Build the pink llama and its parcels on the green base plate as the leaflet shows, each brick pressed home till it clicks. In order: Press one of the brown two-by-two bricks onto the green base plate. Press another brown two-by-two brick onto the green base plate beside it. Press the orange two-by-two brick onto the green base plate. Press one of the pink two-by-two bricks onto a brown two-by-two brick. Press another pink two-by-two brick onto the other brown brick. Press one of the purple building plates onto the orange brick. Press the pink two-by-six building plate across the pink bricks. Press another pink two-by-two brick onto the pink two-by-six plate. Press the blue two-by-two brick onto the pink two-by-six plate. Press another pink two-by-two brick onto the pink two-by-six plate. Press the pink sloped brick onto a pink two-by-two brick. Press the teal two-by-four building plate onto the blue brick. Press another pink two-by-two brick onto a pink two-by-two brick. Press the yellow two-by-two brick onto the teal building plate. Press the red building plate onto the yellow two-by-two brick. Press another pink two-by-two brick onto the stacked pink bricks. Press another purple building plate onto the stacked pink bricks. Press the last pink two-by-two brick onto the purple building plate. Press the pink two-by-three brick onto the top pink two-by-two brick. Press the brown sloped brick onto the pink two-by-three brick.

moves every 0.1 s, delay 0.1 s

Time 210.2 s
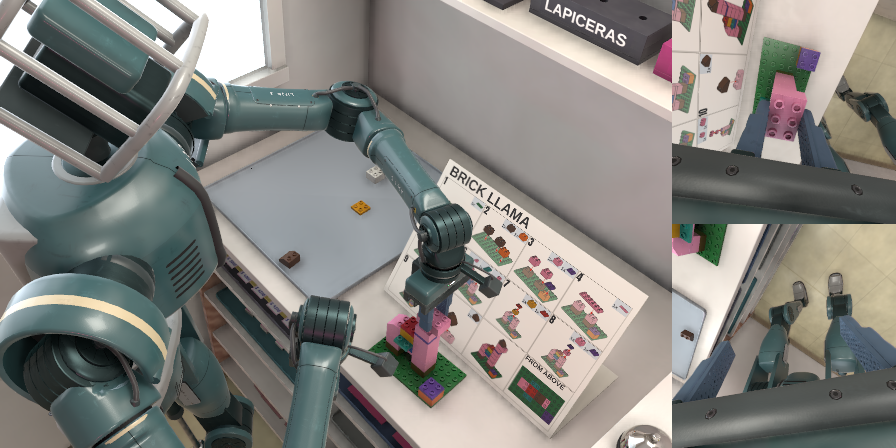C545 R485731400494596527492527404110e471704316 L531743433500600500426500433030e498685501

L500506500
hold
hold
hold
hold
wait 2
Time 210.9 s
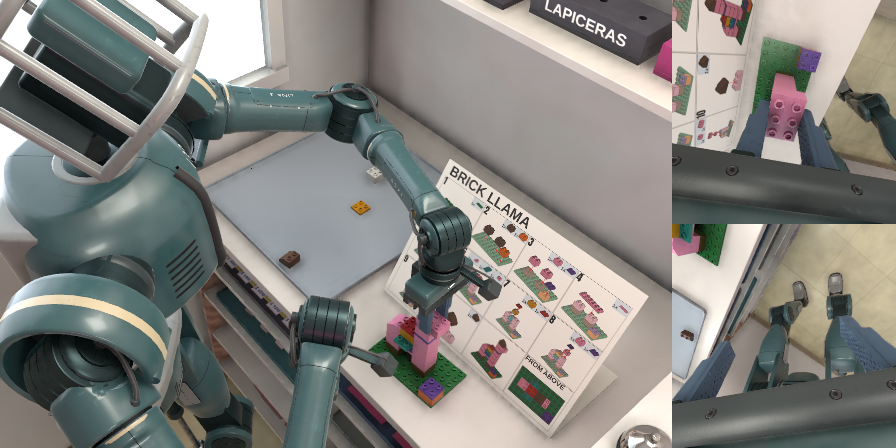C545 R485731400494596527492527404110e471704316 L531745433500600500426500433030e498685501

hold
L501500500
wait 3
L500502500
L499504500
L499504500
L500502500
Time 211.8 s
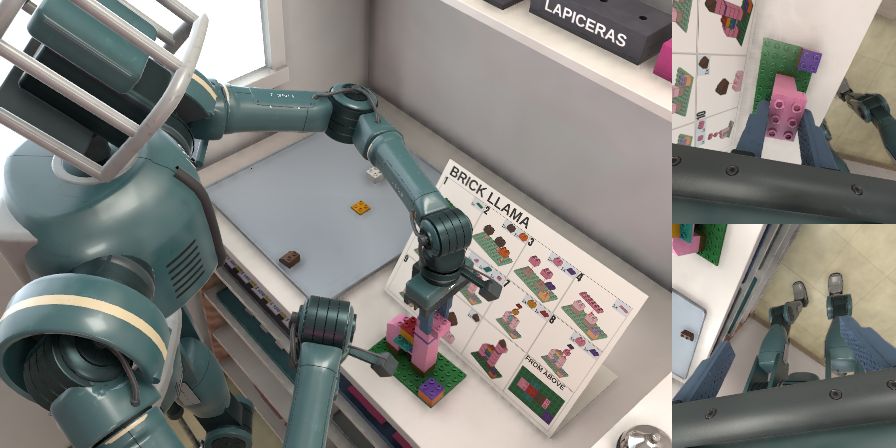C545 R485731400494596527492527404110e471704316 L531746433500600500426500433030e498686500

hold
hold
L500504501
L500508501
L500510501
L500511501
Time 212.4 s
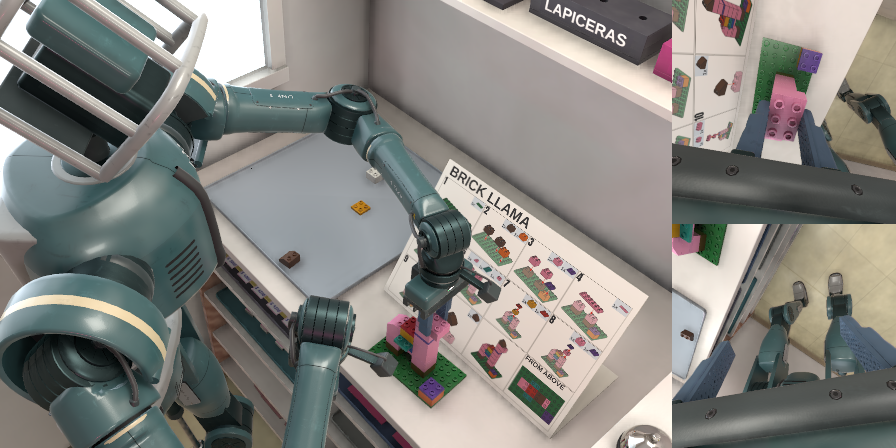C545 R485731400494596527492527404110e471704316 L531747433500600500426500433030e498686500

hold
hold
L500505502
L500501502500500500514
L500500502
L499500501
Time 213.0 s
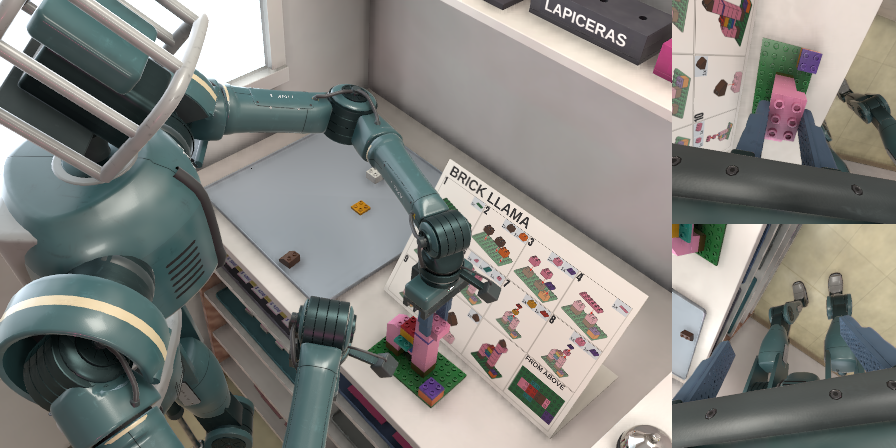C545 R485731399494596527492527404110e471705316 L531747434500600499426500433039e498686501

hold
L500498500
L501492500
L499485501
L491478508
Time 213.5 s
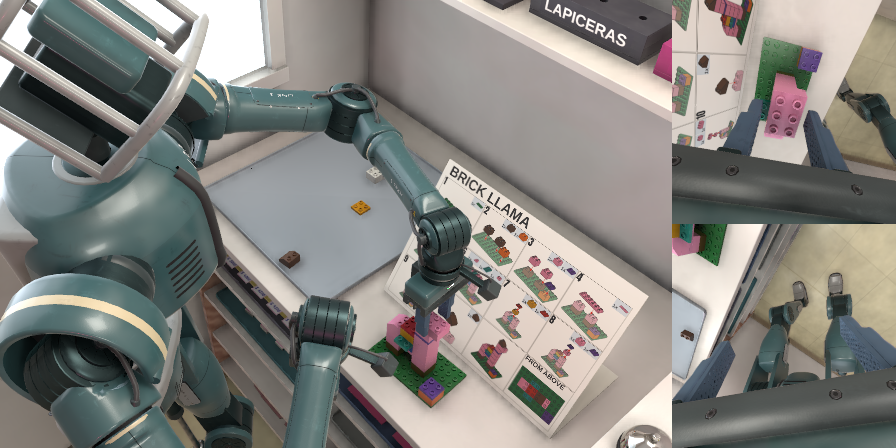C545 R485731400494596527492527404110e471704316 L531745433500600499426500433044e498686501

L482478518
L473489529
L467504536500499500500
L464514538501498501500
L463517537
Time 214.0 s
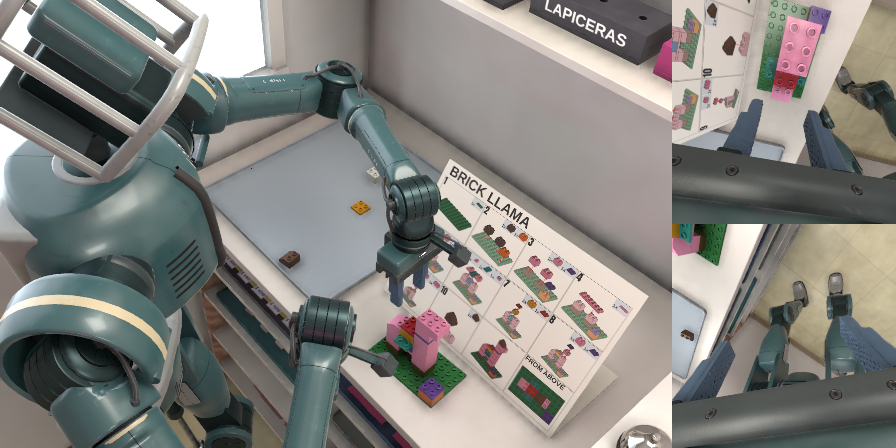C545 R485731400494596527492527404110e471704316 L519740446501600499427500432044e492683514

L464518537500499501500
L464519538500499500500
L464519538500498500500
L464518537
L464518537501498501500
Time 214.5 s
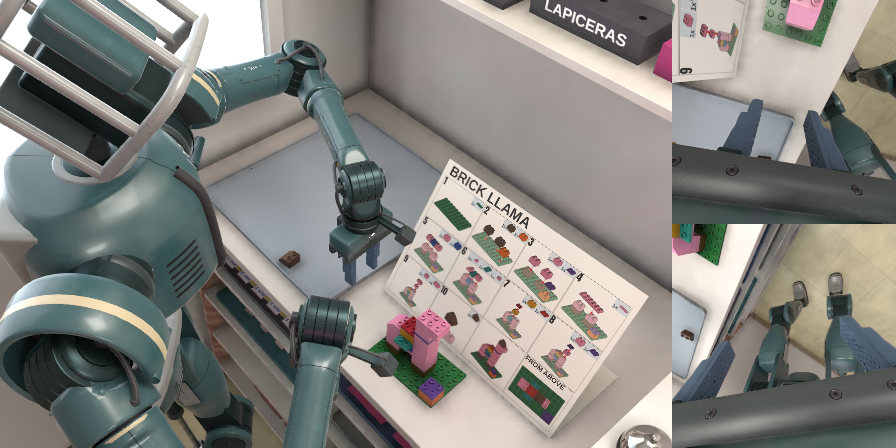C545 R485731400494596527492527404110e471704316 L500749465501600499428500430044e475685534

L464518538
L465518538500499500500
L464519538500499500500
L464519537
L465520537501499500500
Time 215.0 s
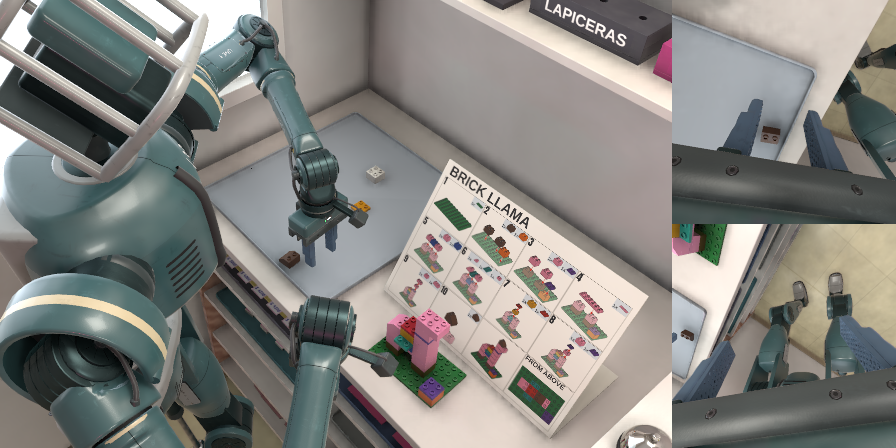C545 R485731400494596527492527404110e471704316 L481758485500600500430500428044e453680548

L467522535500498500500
L470523532
L479521523
L488516512
L496509504
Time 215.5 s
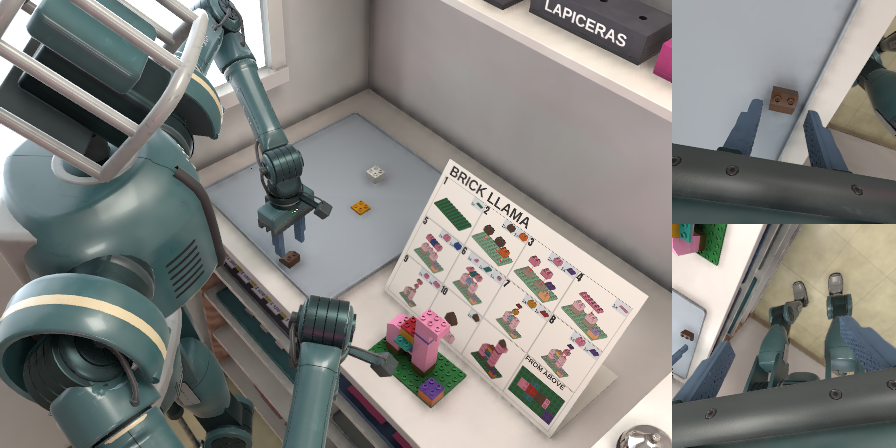C545 R485731400494596527492527404110e471704316 L467769500501600500431500427044e436672553

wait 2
L500500500
L500501500
L500506500
L501511499
L501514499
